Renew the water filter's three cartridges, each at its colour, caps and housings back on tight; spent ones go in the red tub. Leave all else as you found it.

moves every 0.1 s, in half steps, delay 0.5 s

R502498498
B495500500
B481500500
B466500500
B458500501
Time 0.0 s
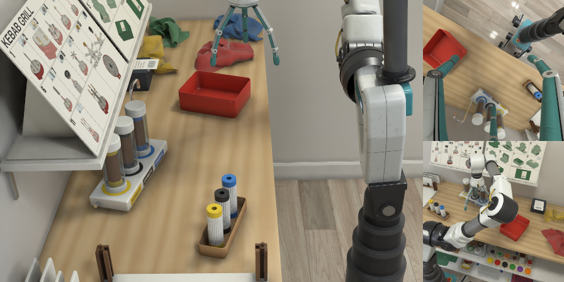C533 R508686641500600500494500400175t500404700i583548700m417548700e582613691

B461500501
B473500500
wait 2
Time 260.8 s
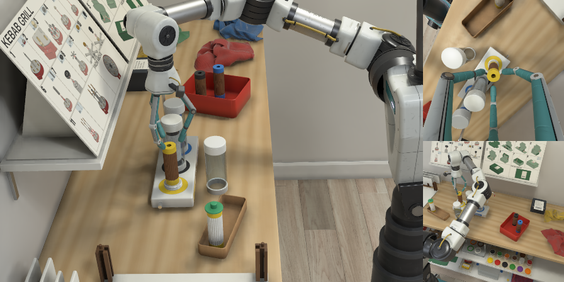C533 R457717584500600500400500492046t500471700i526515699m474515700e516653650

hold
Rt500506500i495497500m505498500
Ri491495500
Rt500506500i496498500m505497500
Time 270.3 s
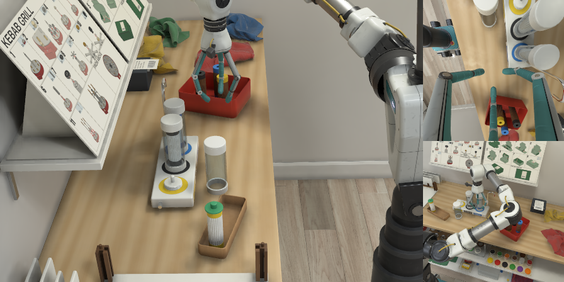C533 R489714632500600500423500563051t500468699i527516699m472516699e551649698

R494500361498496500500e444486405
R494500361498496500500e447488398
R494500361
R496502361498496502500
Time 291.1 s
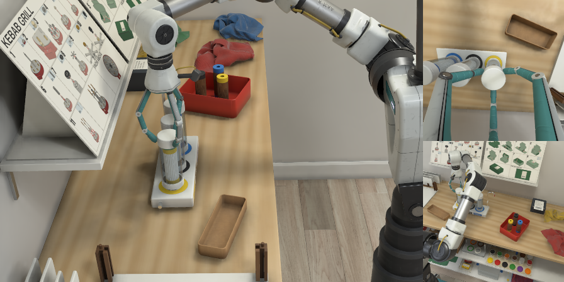C533 R457714584500600500453500412052t500468699i528516699m471516699e525634643

R502498498500434500500t500498499i501501499m498501499
R502498498500398500500t500499500i501501500
R504498497502372500500t500499500m499500500
R504498497502360500500i501500500
R502498498500358500500i501500500
R502498498500356500500m500501500
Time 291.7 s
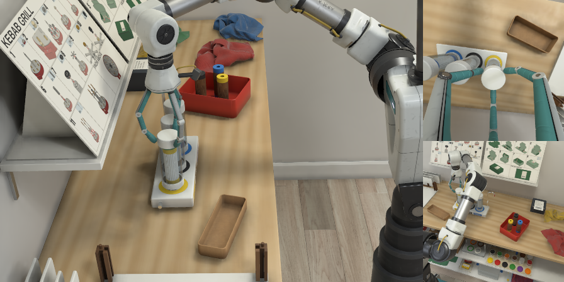C533 R457714584500600500463500407057t500465699i530517699m470517699e524634644

R502498500500356500500i501501500e489524510
R504498497500356500500t500499500
R504496497500358500500
R504498497500358500500
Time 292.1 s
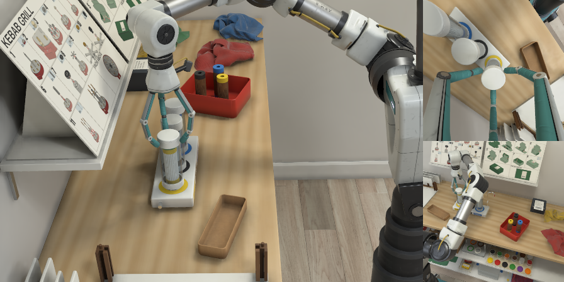C533 R457714584500600500533500406059t500464699i531518699m468518699e522638646

R502498498500358502500
R502498498500356502500
R502498498500356500500e492518501
R502498498500356500500
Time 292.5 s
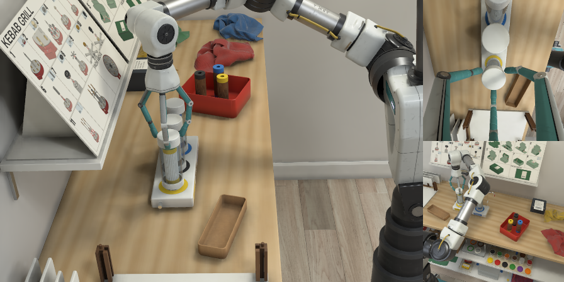C533 R457714584500600500592500461061t500463699i532518699m468519699e521642647

R502498498502356500500
R504496497500356502500
R504496497500358500500
R502496498500358500500
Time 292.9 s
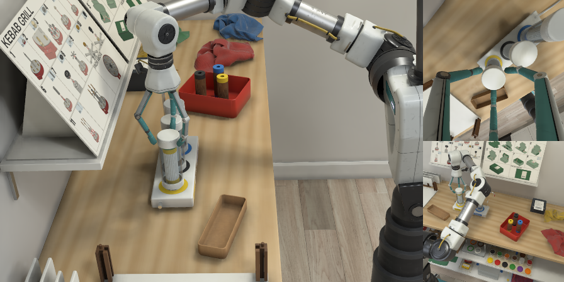C533 R457714584500600500591500542061t500463699i532518699m468519699e519646649

R502498498500358500500
R502498498500356500500e494514501
R502498500500356500500
R504498497500364500500
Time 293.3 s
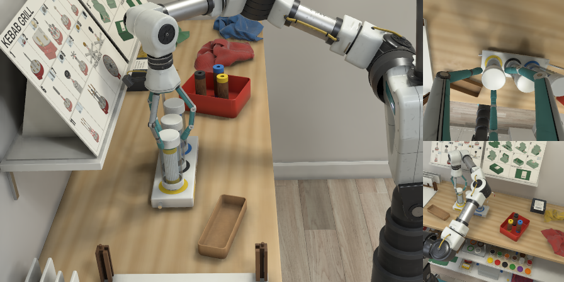C533 R457714584500600500530500595061t500463699i532518699m468519699e518648649

R502498498500404500500
R502498498500448500500
hold
R504498497
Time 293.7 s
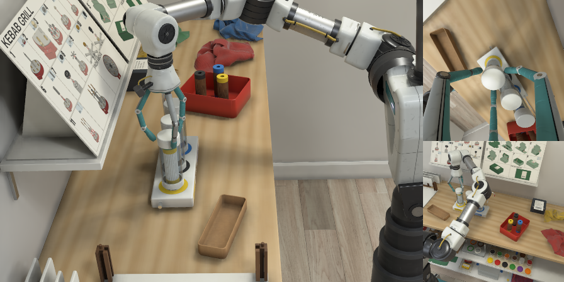C533 R457714584500600500450500587061t500463699i532518699m468519699e517652650

hold
hold
Rt500504500i496498500m504498500
R502498498500504502500
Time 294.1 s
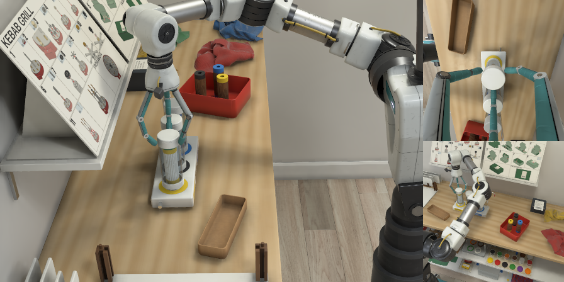C533 R457714584500600500413500550061t500463699i532518699m468519699e516653650

R502498498500510502500t500504500i496498500m504498500
R502498498500520500500t500500501i499500500m500499500
R502498498500542500500t500505499i493496499m506496499
R502498498500568500500t500511498i486493497m513491497
R504498497500596500500t500515496i482491495m518489495
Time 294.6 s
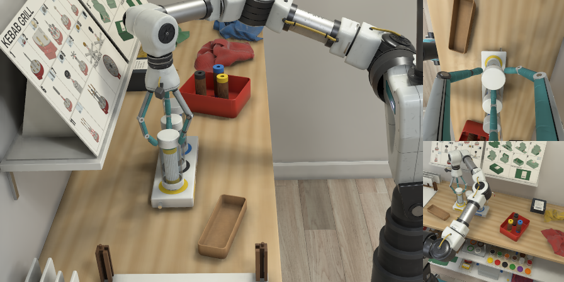C533 R457714584500600500413500549057t500465699i530517699m470518699e516653650

R504498497500616500500
R502498498500628500500t500513497i482492495e503488495
R502498498502634500500m516488495
R502498498500636500500
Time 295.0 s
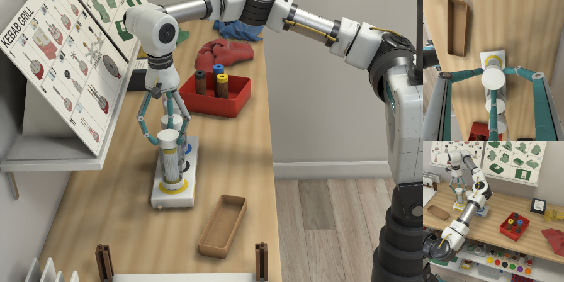C533 R457714584500600500422500562054t500467699i529516699m471517699e516653650

R502498498500636500500
R504496497500636500500e506486497
R504498497500636500500
R504498497500636500500
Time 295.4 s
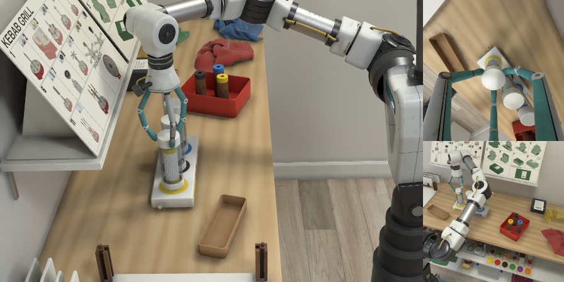C533 R457714584500600500476500597052t500468699i528516699m472517699e517652650

R504498497500636502500
R504498497500636500500e507480491
R504498497500636500500
R504498497500636500500
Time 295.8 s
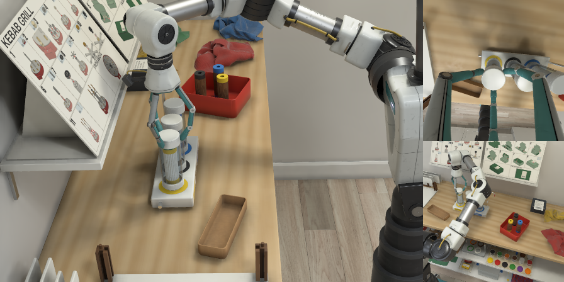C533 R457714584500600500552500585052t500468699i528516699m472517699e518649649

R504498497500636500500
R501496496500636500500
R501496496500636500500
R501496496500636500500
